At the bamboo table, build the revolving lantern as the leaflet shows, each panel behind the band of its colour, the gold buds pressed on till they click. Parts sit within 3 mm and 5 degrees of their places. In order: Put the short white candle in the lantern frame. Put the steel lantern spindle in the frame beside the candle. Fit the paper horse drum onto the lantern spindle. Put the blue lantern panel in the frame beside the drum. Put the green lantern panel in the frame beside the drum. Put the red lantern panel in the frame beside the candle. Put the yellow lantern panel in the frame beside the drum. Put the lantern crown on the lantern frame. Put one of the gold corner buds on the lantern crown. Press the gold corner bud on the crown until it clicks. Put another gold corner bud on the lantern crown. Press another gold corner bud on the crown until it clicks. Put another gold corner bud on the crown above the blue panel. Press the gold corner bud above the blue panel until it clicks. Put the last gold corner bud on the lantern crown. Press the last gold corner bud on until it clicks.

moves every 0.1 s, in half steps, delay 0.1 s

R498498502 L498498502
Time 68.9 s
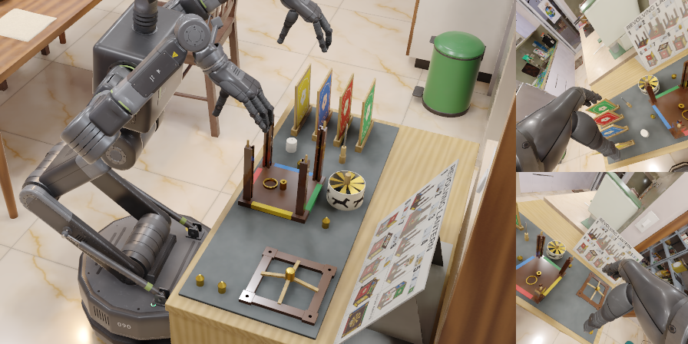C541 R497733571500600500596500473096t515488623i521606624m504606625r487607622l472604602e418733552 L535737659500600500404500527096t515512623i521394624m504394625r487393622l472396602e513714741

R497492503 L497494503
R495482503e510500498 L495482503e507502492
R495468505500500498500e516492497 L495468505500500498500e510498490
R497456505e518480498 L497456505e508488488
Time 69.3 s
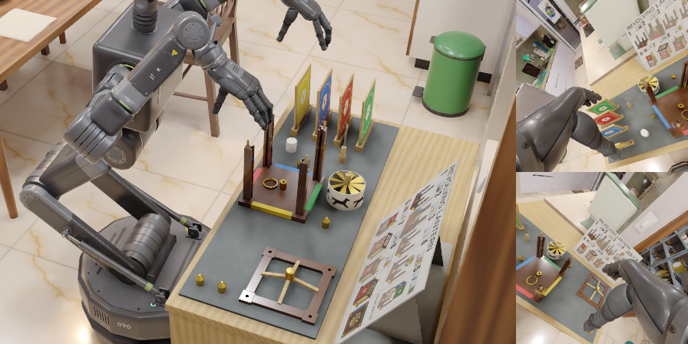C541 R497730571500600500596500473096t515488623i521606624m504606625r487607622l472604602e420733551 L534734659500600500404500526096t515512623i521394624m504394625r487393622l472396602e514714740

R497448505e518470500 L497448503e503480485
R497446503e517466503 L497446503e501476485
R498452502e511466502 L498454502e500474490
R500456502e504464501 L500458502e499472494
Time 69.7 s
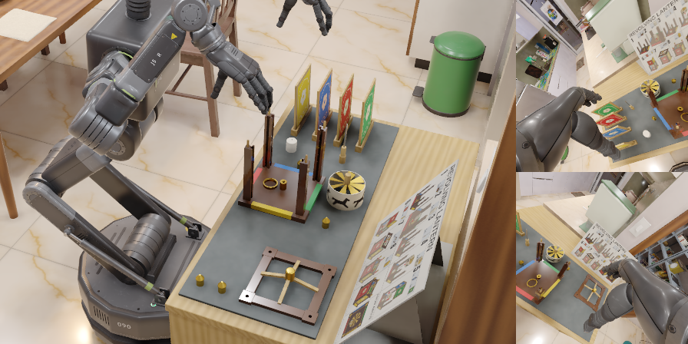C541 R496719571501600500596500473096t515488623i521606624m504606625r487607622l472604602e423726552 L534723659501600500404501527096t515512623i521394624m504394625r487393622l472396602e514709737

R500454502e505462503 L500456502e498470492
R499454504e507464503 L498454502e498470492
R499456504e507464503 L498456502e498470492
R500456502e507464503 L499458504e499470494
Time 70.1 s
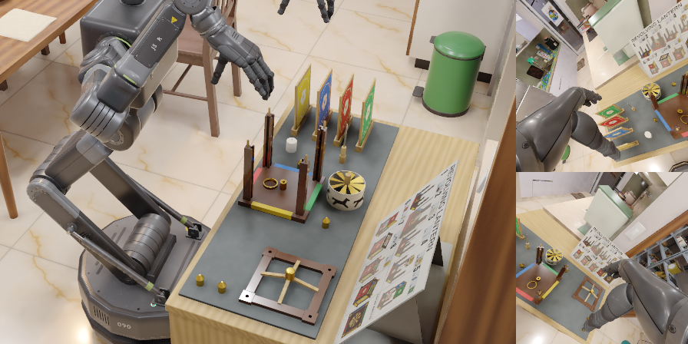C541 R496710571500600500596500473096t515488623i521606624m504606625r487607622l472604602e424718552 L534714659500600500404500527096t515512623i521394624m504394625r487393622l472396602e514703736

R500456502e509466502 L501458504e499470494
R499458504e509468502 L500460502e500470492
R499458504e509466502 L500458502e500470492
R500458502e509466502 L500460502e502472491
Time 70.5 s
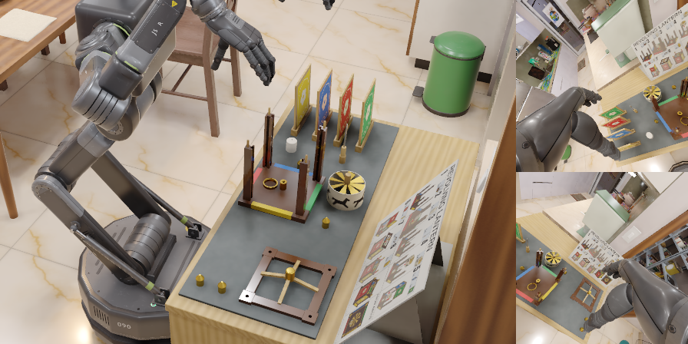C541 R497702571500600500596500473096t515488623i521606624m504606625r487607622l472604602e426711553 L534706659500600500404500526096t515512623i521394624m504394625r487393622l472396602e513696735

R500454502e513466503 L498456502e502474489
R500458502e515470503 L498458502e503478487
R499468504e513476501 L501468504e506484489
R499476504e510484500 L501478504e508490490
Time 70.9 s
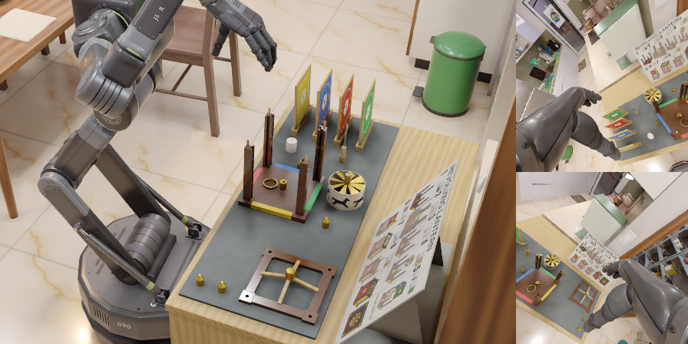C541 R497694571500600500596500473096t515488623i521606624m504606625r487607622l472604602e429704553 L535697659501600500404500526096t515512623i521394624m504394625r487393622l472396602e514692732

Re512498499 L498490502500500502500e507506486
R498496502 Le504508489
L497498503500500500500
hold
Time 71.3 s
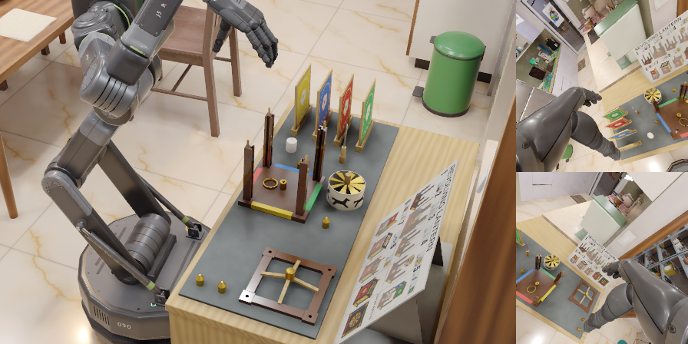C541 R497693570500600500596500473096t515488623i521606624m504606625r487607622l472604602e430704553 L535697659500600500404500526096t515512623i521394624m504394625r487393622l472396602e515692731

hold
hold
B500496499
B500489499
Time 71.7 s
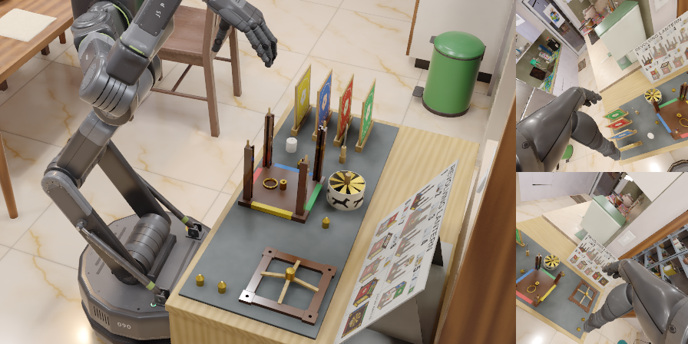C541 R497693570500600500596500473096t515488623i521606624m504606625r487607622l472604602e430704553 L535697659500600500404500526096t515512623i521394624m504394625r487393622l472396602e515692730

B501481498
B501474496
B501467495
B501460495
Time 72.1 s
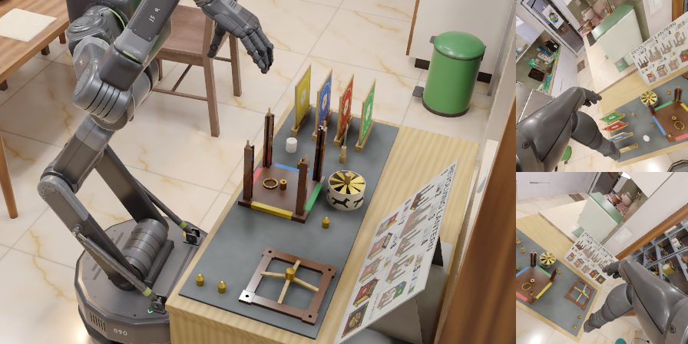C541 R494693560500600500596500472096t515488623i521606624m504606625r487607622l472604602e426704542 L532697648500600500404500527096t515512623i521394624m504394625r487393622l472396602e513692719

B502455494
B502450493
B502447493
B502444493
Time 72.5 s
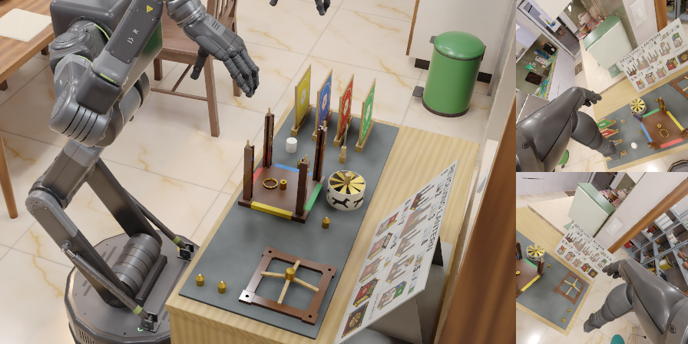C541 R486693537500600500596500470096t515488623i521606624m504606625r487607622l472604602e419704522 L526697625500600500404500529096t515512623i521394624m504394625r487393622l472396602e509692697

B502442492
B501441492
B501443492
B502445493
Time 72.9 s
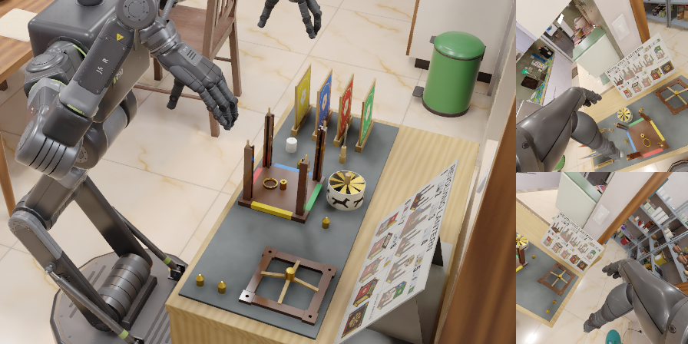C541 R476693511500600501595500468096t515488623i521606624m504606625r487607622l472604602e409704498 L518697597500600501405500532096t515512623i521394624m504394625r487393622l472396602e503692671

B502446493
B502451494
B501455494
B501461495
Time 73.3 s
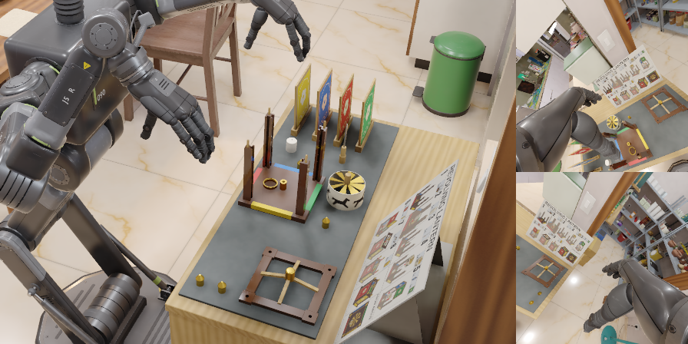C541 R468693489500600500594500466096t515488623i521606624m504606625r487607622l472604602e400704477 L512697575500600500406500533096t515512623i521394624m504394625r487393622l472396602e498692649

B501466495
B501473496
B501481497
B501489499
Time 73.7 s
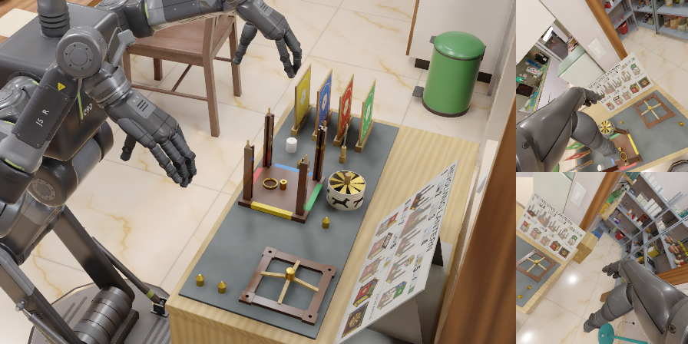C541 R462693477501600500594500465096t515488623i521606624m504606625r487607622l472604602e395704466 L507696562500600500406500534096t515512623i521394624m504394625r487393622l472396602e494692636

hold
hold
hold
hold
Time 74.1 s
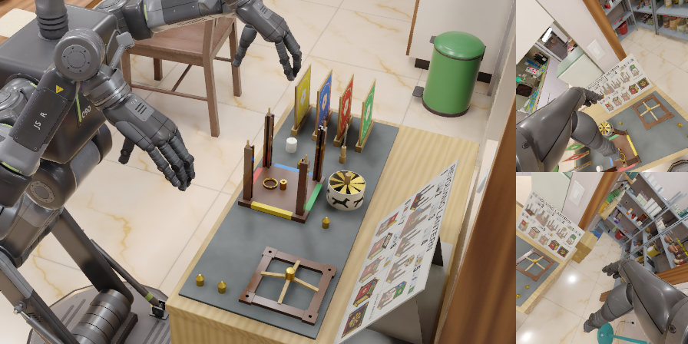C541 R463692477500600500594500465096t515488623i521606624m504606625r487607622l472604602e395704465 L508697562500600500406500534096t515512623i521394624m504394625r487393622l472396602e494692635

R495500497500500502500
hold
R498498502500500500500
hold
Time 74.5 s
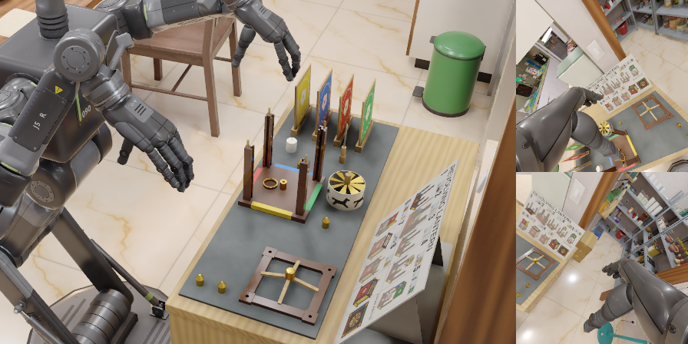C541 R462693476500600500594501465096t515488623i521606624m504606625r487607622l472604602e395704465 L507696561500600500406500534096t515512623i521394624m504394625r487393622l472396602e494692635

hold
hold
hold
hold
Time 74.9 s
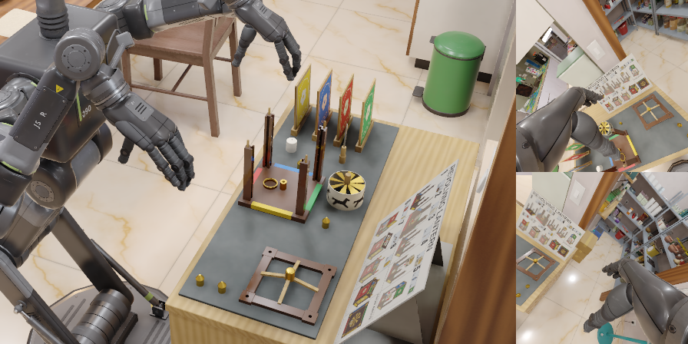C541 R463693477500600500594500465096t515488623i521606624m504606625r487607622l472604602e395704465 L507696562500600500406500534096t515512623i521394624m504394625r487393622l472396602e494692635

Li501500500r500513502l500503502
Li502500500m501500500r500546492l502524507
Li502500500m502500500r502561468l506556494
Lr503550450l507561465
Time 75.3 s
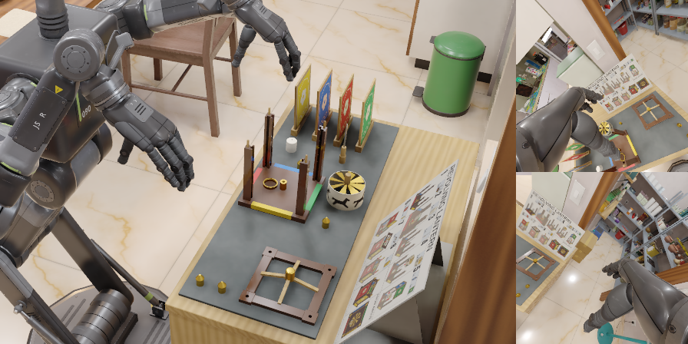C541 R463693477500600500594500465096t515488623i521606624m504606625r487607622l472604602e395704465 L507696561500600500406500534096t515512623i523395624m505394625r487438613l474423609e494692635

Lr502522454l505538452
Lr501504475
Lr500500491
Lt500499500i501503501m500501500r500500497l500499496
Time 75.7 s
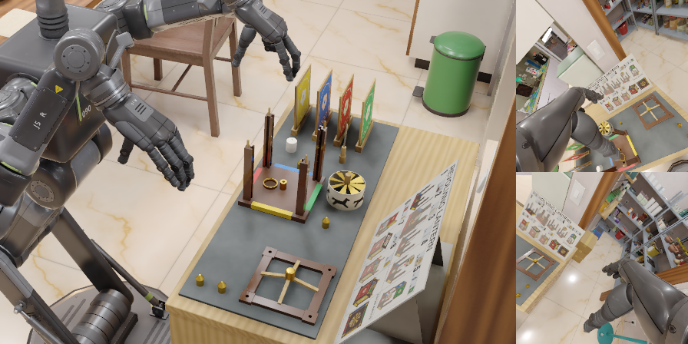C541 R463693477500600500594500465096t515488623i521606624m504606625r487607622l472604602e395704465 L507696561500600500406500534096t515512623i523394624m506394625r490460568l479461562e494692635

L501508512500502500500t500494501i501510501m500507500e503500514
L504522528502506500500t500489501i500515501m500512500e506502538
L510540547504510499500t500485501i500512500m500512500e508504568
L514556565506512501500t500487500i500511500m500512500e505504591
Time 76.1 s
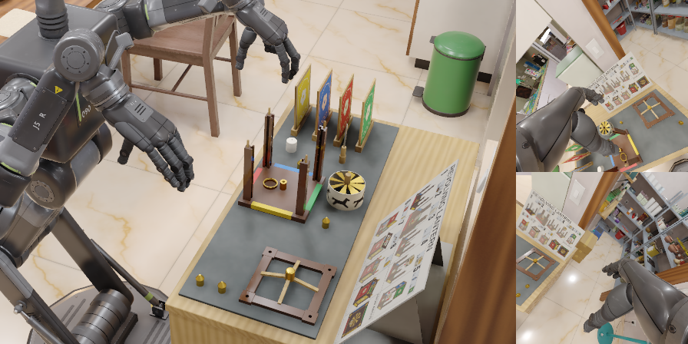C541 R463693476500600500594500465096t515488623i521606624m504606625r487607622l472604602e395704465 L509701566501600502408500538080t515501624i524409626m506405625r490460566l478461560e495693643

L516568574506514501500t500488500i500511500m500512500e498500607
L517574578508518500500t500494500i500505500m500512500e497518603
L517576580508518500500t500494500i500504500m500505500e499540592
L517578580508518500500t500499500i500501500m501500500e496554589
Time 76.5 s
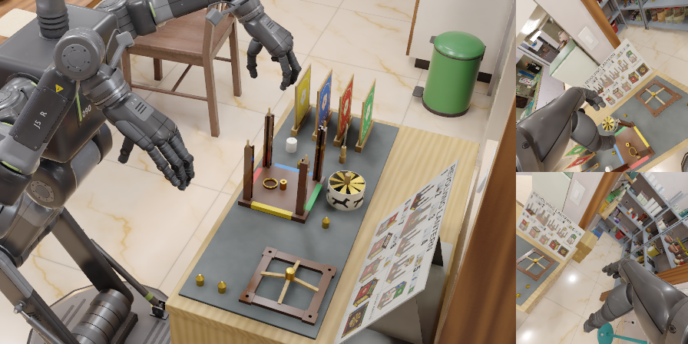C541 R463693477500600500594500465096t515488623i521606624m504606625r487607622l472604602e395704465 L513717582501600508413497549058t515490624i524417626m506418625r490460566l478461560e495697664

L519576580508518500500t500489499i500506499m500503499r500499499l501500498
L517576580508518500500t500498500i500502500m500503500r500499500l501500500
L517576580508518500500t500491500i500505500m500506500r500500499l500500499
L517578582508516500500t500502500i500498500m500500501r500500501l500500501
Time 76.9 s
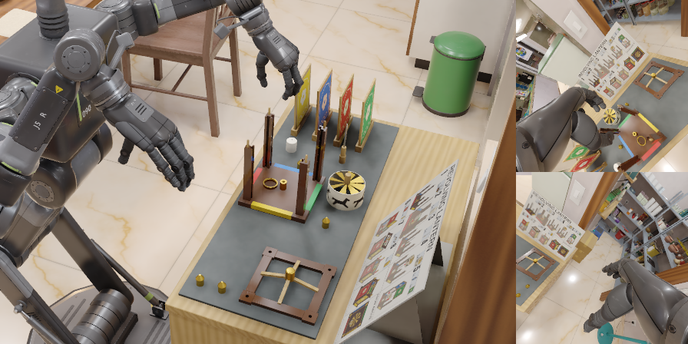C541 R463693477500600500594500465096t515488623i521606624m504606625r487607622l472604602e395704465 L517734598503599513420494560049t515484624i524421625m506421625r490460566l479461559e492708682

L517578582508516500500t500502500m500499500
L517578580508518500500
L517576578508518500500
L517576578508518500500
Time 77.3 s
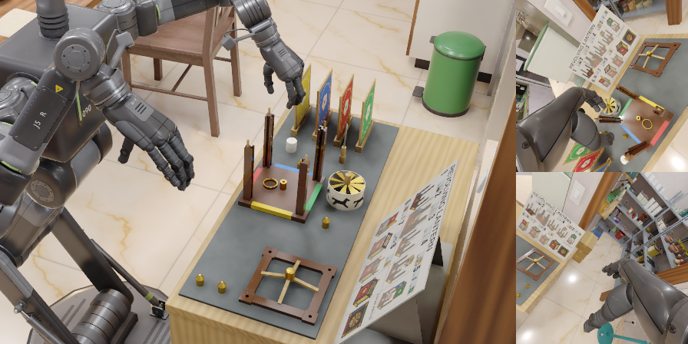C541 R463693477500600500594500465096t515488623i521606624m504606625r487607622l472604602e395704465 L521750615504598519428490569051t515486624i524420625m506420625r490460566l479461560e484718698

L519576578508516498500
L519578580508516498500
L517578580508518500500
L517578580508518500500
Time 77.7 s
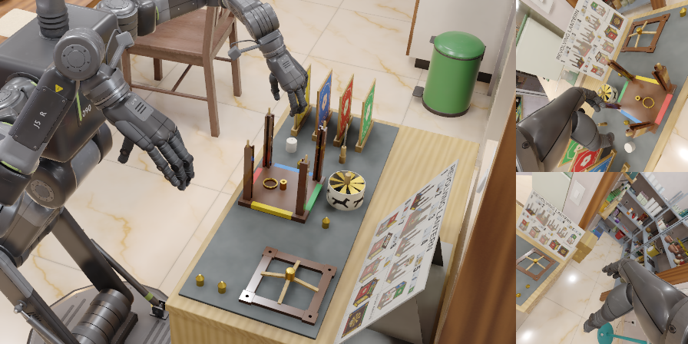C541 R463693477500600500594500465096t515488623i521606624m504606625r487607622l472604602e395704465 L525767632507597524437486577052t515486624i524420625m506420625r490460566l479461560e473723709

L516578576506516499500
L516580574506516499500
L515586568508516500500
L513592563508514500500
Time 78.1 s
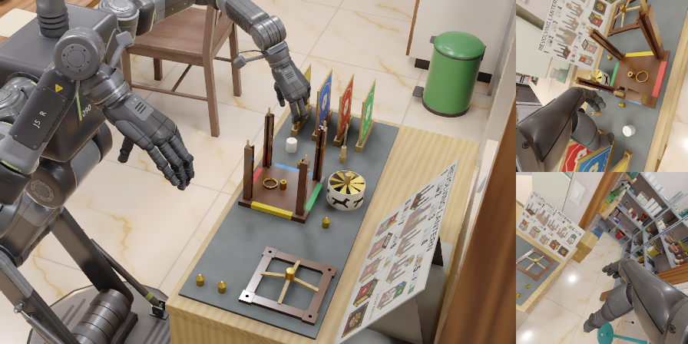C541 R462693477500600500594500465096t515488623i521606624m504606625r487607622l472604602e395704465 L529785648511595528447481583052t515486624i524420625m506420625r490460566l479461560e465725716

L510592549504510499500
L507590535502508500500
L504576520502504500500
L501554506
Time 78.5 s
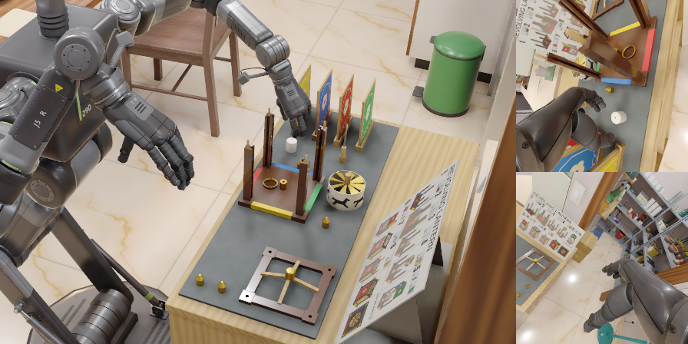C541 R463693477500600500594500465096t515488623i521606624m504606625r487607622l472604602e395704465 L531804656512595530452479585052t515486624i524420625m506420625r490460566l479461560e464729716

L500528500
hold
L498500500
hold
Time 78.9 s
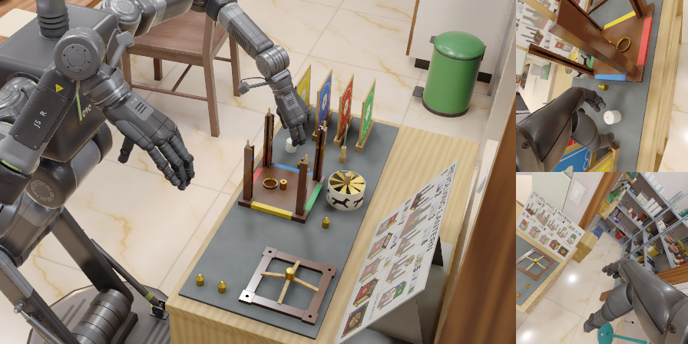C541 R463693477500600500594500465096t515488623i521606624m504606625r487607622l472604602e395704465 L531807656512595530452479585052t515486624i524420625m506420625r490460566l479461560e465730715

hold
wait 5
L502510498t500496500i500504500m500504500
L505526495500502498500t500495500i500505500m500505500
L503532497t500495500m500505500
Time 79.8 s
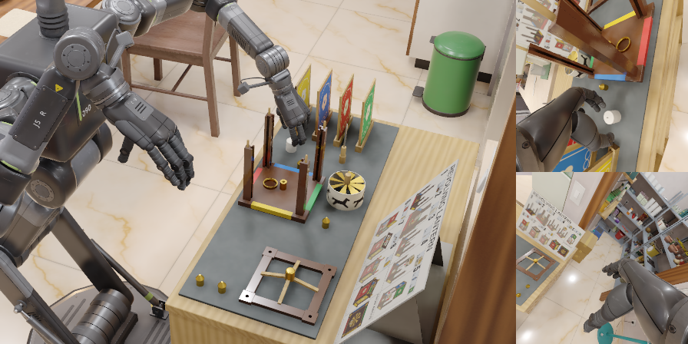C541 R462693477500600500594500465096t515488623i521606624m504606625r487607622l472604602e395704465 L531809656512595530452479585048t515485624i524421625m506421625r490460566l479461560e466731715

L502528500t500496500i500504500m500505500
L500516500t500496500i500504500m500504500e507502494
Lt500494499m500503499r500500499l500500499e505496497
Lt500499500i500501500m500501500
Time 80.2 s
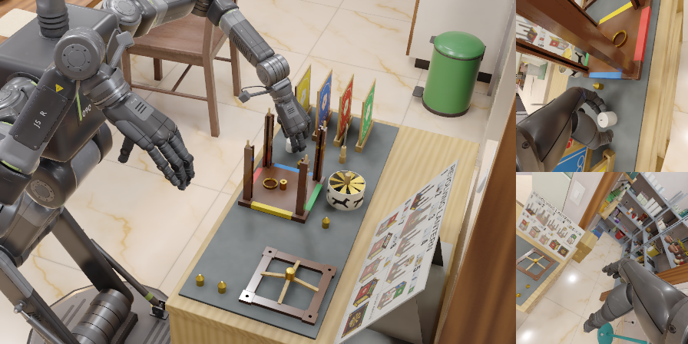C541 R463693477500600500594500465096t515488623i521606624m504606625r487607622l472604602e395704465 L532814655513595530453479586037t515479624i524427625m506427625r490460566l479461560e467732714

Lt500495500i500502500m500503500
Lt500501501m500501501
Lt500497500i500504500m500504500r500500501
Lt500496500i500504500m500505500
Li500504500
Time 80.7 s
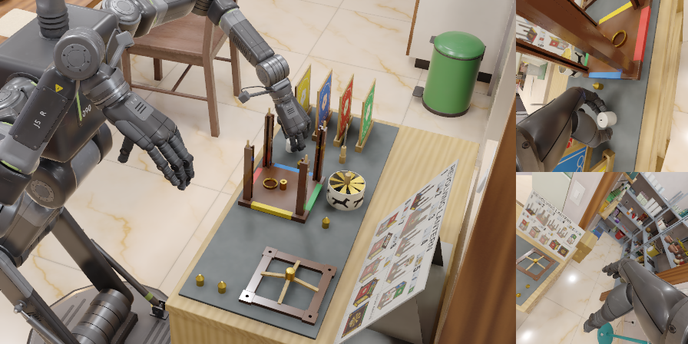C541 R463693477500600500594500465096t515488623i521606624m504606625r487607622l472604602e395704465 L532814655513595530453480586029t515475624i524431625m506432625r490460566l478461559e467731714

Lt500496500i500504500m500505500l501500500
Lt500499500i500501500m500501500
Lt500494499i499502500m500502499r500500498l501500499
Lt500492498i499502499r500500497l500500497
Lt500491498i500504499m500504499
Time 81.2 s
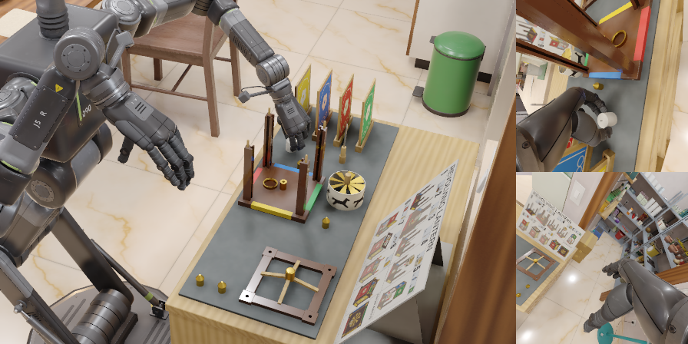C541 R463693477500600500594500465096t515488623i521606624m504606625r487607622l472604602e395704465 L532814655513595530453480586026t515473624i523432625m506434625r490460565l479461558e467731714

L498490500i500504499r500500497l500500497
L498482500t501493499r500500497
L500484498l501499498
L500492498r500500497l501499498
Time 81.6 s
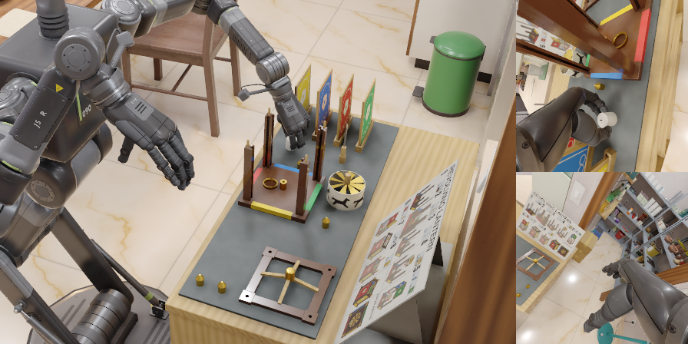C541 R463693477500600500594500465096t515488623i521606624m504606625r487607622l472604602e395704465 L532812655514594530453480586025t515473624i524432625m506434626r490460561l479460555e466731714

hold
Lm500504498r500499498l500499498
hold
hold
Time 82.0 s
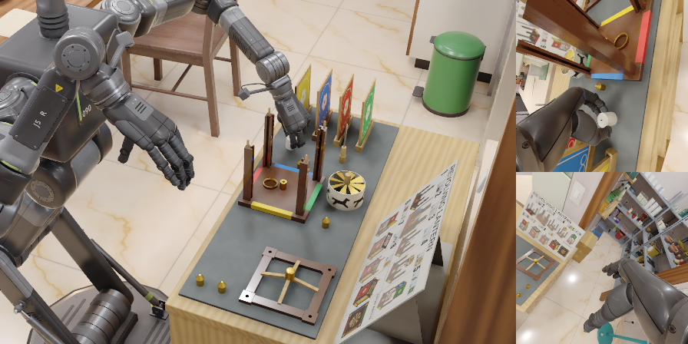C541 R463693477500600500594500465096t515488623i521606624m504606625r487607622l472604602e395704465 L532812655513595530453480586025t515473625i524432625m506434625r490459559l479459553e466731714

L498478500r500499499
L498454500
L500424500
L500406498
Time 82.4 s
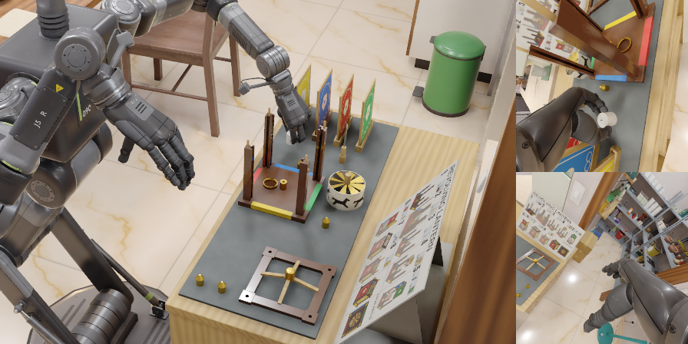C541 R463693477500600500594500465096t515488623i521606624m504606625r487607622l472604602e395704465 L532803655513595530452480586025t515473625i524432625m506434625r490458558l479459552e465728716

L496392489
L491390477502502502500
L485394460500504500500
L480402445500506500500
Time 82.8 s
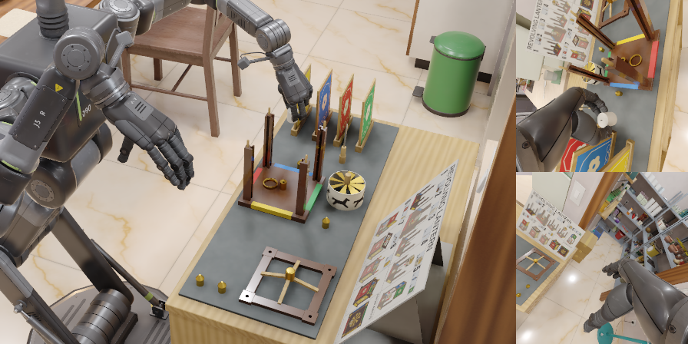C541 R462692477500600500594500465096t515488623i521606624m504606625r487607622l472604602e395704465 L530781651514594530454480586025t515473625i524432625m506434625r490458558l479459552e464724717

L475416430500508500500
L470426418500510500500e542490469
L468438409500510500500e549484463
L465448403500510500500e557488449
